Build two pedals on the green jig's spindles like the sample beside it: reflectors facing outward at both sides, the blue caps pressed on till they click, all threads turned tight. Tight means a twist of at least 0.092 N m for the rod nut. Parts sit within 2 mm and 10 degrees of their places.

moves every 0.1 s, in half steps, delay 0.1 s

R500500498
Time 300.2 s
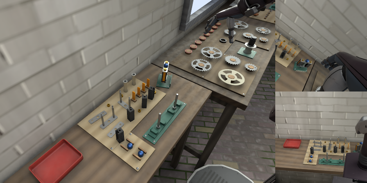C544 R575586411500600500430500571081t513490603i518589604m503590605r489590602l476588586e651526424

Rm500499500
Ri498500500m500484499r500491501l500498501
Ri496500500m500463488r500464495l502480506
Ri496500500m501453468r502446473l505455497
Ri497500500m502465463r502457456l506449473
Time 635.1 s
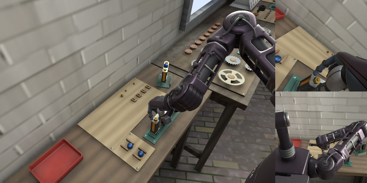C544 R518642360500600500433500574002t502528605i524548606m506538559r491535552l482534547e577568386

Rt509507499i495492498
Rt509507499
Rt508507499
hold
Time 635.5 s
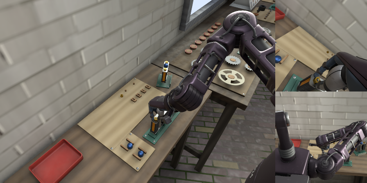C544 R518641360500600500433500574000t506530605i520546607m506538559r491535552l482534547e577568386

Ri498492497
Rt507508498
hold
Ri498492497
hold
Rt505510498i498491497
Rt502505499i499496498
Rt498499499i501502499
Rt497497500i502504500
R500500498t500496500i501504500
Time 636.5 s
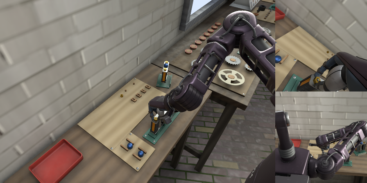C544 R518642360500600500433500574001t506529605i520547606m506538559r491535552l482534547e577568386

Rt503496500i497504500
Rt507496500i494503500
Rt507497500i493502500
Rt499501500i501500500
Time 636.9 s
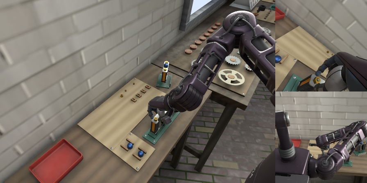C544 R518642360500600500433500574008t508524605i518552606m506538559r491535552l482534547e577568386

Rt501501499i498501499m500499503r500500502l500500501
Rt502501499r500499503
Rt503500500i497502500m500499503l500500501
R500498498t501497500i498504500l500500501
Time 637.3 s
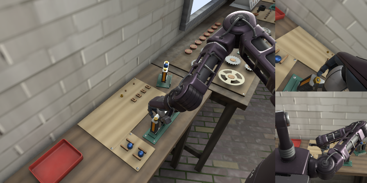C544 R518642360500600500433500574008t511525604i514553605m506537561r491534554l482534548e577568386

R500474498t500496500i499504500
R497446503e517458494
R480444526500504500500l500499501e516454492
R459466556500508500500e509474496
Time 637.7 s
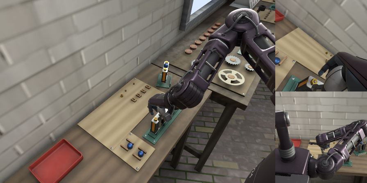C544 R517637360500600500433500574013t512521604i513557605m506537562r491534555l482534549e578564385

R442502581500512500500e494504500
R432530596500512500500e480522501
R428548599502514500500e463538499
R426552599502514501500e456544497
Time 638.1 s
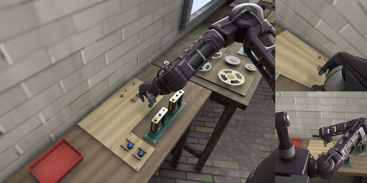C544 R507635375501600499438501578014t512521604i513558605m506537562r491534555l482533550e577563385

R430552597502514501500e451554494
R430554598502514501500
R430554598500514502500
R432554596500514502500
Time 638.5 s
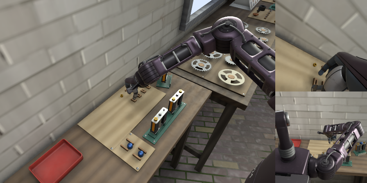C544 R493646395501600500446501584014t512521604i513558605m506537562r491534555l482533550e567573383

R447554574502510501500
R468558543502506501500
R486542516
R497520503502502501500
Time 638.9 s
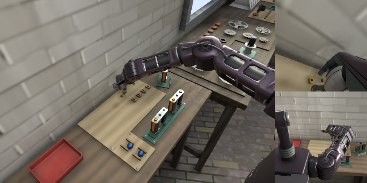C544 R482658411501600499452501588014t512521604i513558605m506537562r491534555l482533550e555588377

hold
hold
hold
R501506498500506500500
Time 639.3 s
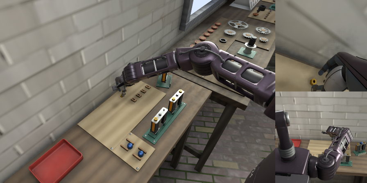C544 R482659412500600500452500588014t512521604i513558605m506537562r491534555l482533550e555588377

R501512498500510500500
R501520496500508500500
R501522496e490510492
R501516496
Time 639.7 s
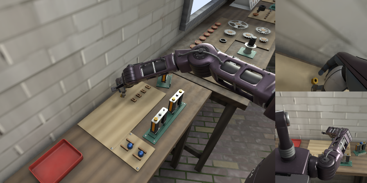C544 R482662412500600500457500590014t512521604i513558605m506537562r491534555l482533550e553590376

hold
hold
Rt500505500i500495500
hold
Rt500505500i500494500
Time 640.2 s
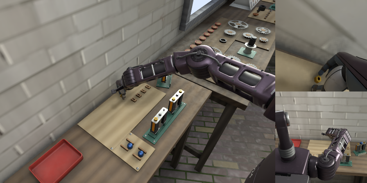C544 R482664411500600500457500590013t512521604i513557605m506537562r491534555l482533550e553590376

Rt501504500i501494500
Rt500504500i501494500
Rt500504500i501494500
Rt500501500i500497499
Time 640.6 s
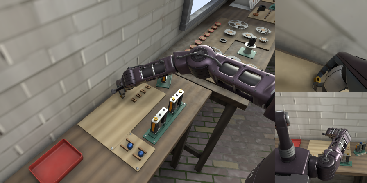C544 R482664411500600500457500590004t513527604i513551606m506537562r491534555l482533550e553590376

R500500498t501505498i501493497m500500499r500500499
Rt501509497i501490496m500500497r500500497l501500498
hold
Rm500500497
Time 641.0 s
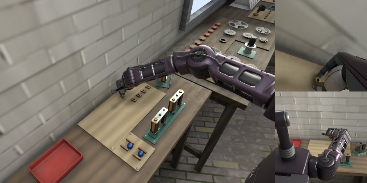C544 R482664411500600500457500590003t513527604i513549605m506537561r491534554l482533549e552591376

Rt501509497m500500497r500500498l501500498
Rr500500498
hold
R501478498m500500497r500500498l500500498
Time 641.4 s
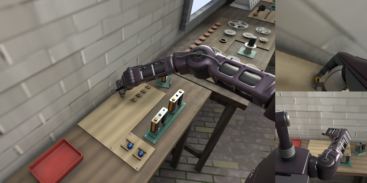C544 R482664411500600500457500590003t513528604i513549605m506537557r492534551l483533546e552591376

R505442495
R517430485
R534454471m500500498r500501498l500501498
R538484470
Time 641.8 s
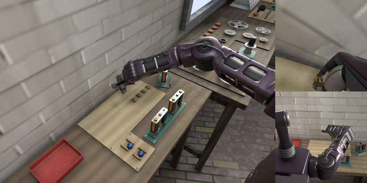C544 R485654409500600500457500590003t513528604i513549605m506537554r492534549l482533544e558583379

R522498480
R506500492
hold
Rm500501499r500501499l500501500
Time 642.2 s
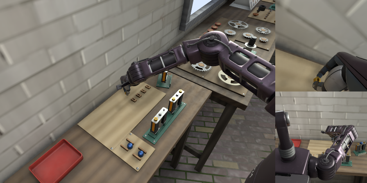C544 R488654407500600500457500590003t513528604i513549605m506537553r492534548l482534543e560581381

B499501499
B493506491
B481515477
B469524462
